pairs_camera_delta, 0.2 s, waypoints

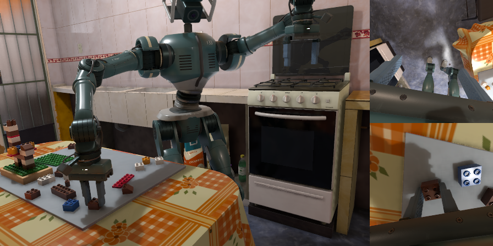R -257 223 783, 6 97 23, -98 2 20, 31. L 403 -213 948, 6 97 23, -93 14 -35, 110. Base. Camera 411, -6 -97 -23

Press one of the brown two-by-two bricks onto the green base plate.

R: position x=+0 y=+0 z=+0 rotation rx=+0.0 ry=+0.2 rz=+0.1 grip=-31
